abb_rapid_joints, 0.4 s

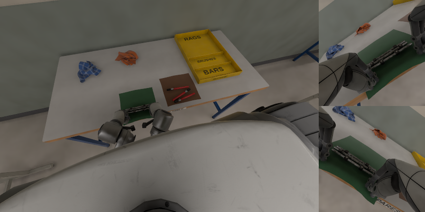R joints -8 15 -58 127 -29 -87 58, 363 -59 817, 3 7 -100, 100 -7 2, 0, tips 20 56 131, 27 61 137, 6 43 131, -11 52 131. L joints -14 14 -45 132 -20 -79 38, 375 108 816, 2 -7 -100, -100 7 -3, 0, tips 20 -55 131, 27 -59 137, 6 -46 131, -11 -52 132. Torso joints 785. Base. Camera 110 -19 1463, 42 -14 -90, -31 -95 0
T_ROB_R: MoveAbsJ [-7.7,14.8,-57.7,127.3,-29.3,-87.1,57.7], vmax, fine, tool0;
T_ROB_R: g_MoveTo 0.0;
T_ROB_R: Set_thumb [19.7,56.0,131.2];
T_ROB_R: Set_index [26.8,61.0,137.4];
T_ROB_R: Set_middle [6.1,43.4,130.7];
T_ROB_R: Set_ring [-11.4,52.3,131.3];
T_ROB_L: MoveAbsJ [-14.2,14.4,-44.7,131.5,-19.8,-78.5,37.9], vmax, fine, tool0;
T_ROB_L: g_MoveTo 0.0;
T_ROB_L: Set_thumb [19.6,-55.4,131.1];
T_ROB_L: Set_index [27.5,-59.4,137.1];
T_ROB_L: Set_middle [6.2,-46.3,130.5];
T_ROB_L: Set_ring [-11.3,-52.0,131.7];
Set_torso [785.1];
Set_base [0.0,0.0,0.0];

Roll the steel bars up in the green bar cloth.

T_ROB_R: MoveAbsJ [-7.7,14.6,-57.9,128.0,-29.6,-87.9,57.2], vmax, fine, tool0;
T_ROB_R: g_MoveTo 39.2;
T_ROB_R: Set_thumb [13.5,22.4,134.5];
T_ROB_R: Set_index [25.1,78.7,135.7];
T_ROB_R: Set_middle [6.8,78.1,135.8];
T_ROB_R: Set_ring [-11.5,77.8,131.6];
T_ROB_L: MoveAbsJ [-14.1,14.2,-44.8,132.1,-19.7,-79.6,37.6], vmax, fine, tool0;
T_ROB_L: g_MoveTo 36.9;
T_ROB_L: Set_thumb [13.6,-23.3,134.0];
T_ROB_L: Set_index [25.9,-78.4,135.8];
T_ROB_L: Set_middle [7.2,-75.8,135.0];
T_ROB_L: Set_ring [-11.3,-78.1,131.8];
